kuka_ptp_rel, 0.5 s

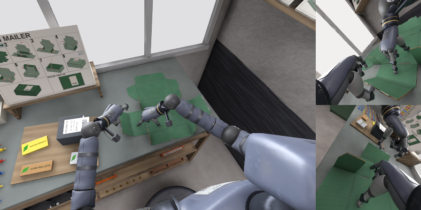R joints 43 5 -51 79 53 -70 -28, 520 93 12, 0 0 -100, 24 97 0, 72, tips 15 -13 122, 15 105 124, 6 43 74, -10 40 66, -21 39 60. L joints 14 35 -8 100 72 -52 -38, 570 217 74, 34 -31 -89, -64 62 -46, 40, tips 12 -9 115, 15 -85 117, 6 -43 74, -10 -40 66, -22 -39 59. Torso joints 641. Base. Camera 93 216 810, 55 -21 -81, -27 -96 7

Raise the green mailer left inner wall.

R: PTP_REL {A1 -0.06, A2 -0.11, A3 -0.12, A4 -0.04, A5 -0.21, A6 0.07, A7 0.10}
R: GRIP(57.8)
L: PTP_REL {A1 2.09, A2 -3.42, A3 -3.61, A4 3.47, A5 -8.19, A6 -0.48, A7 7.73}
L: GRIP(37.5)
L: SET_thumb({thumb_x 2.0, thumb_y 0.3, thumb_z 0.0})
SET_torso({t1 1.1})
SET_base({forward 0.0, left 0.0, turn_left -0.04})
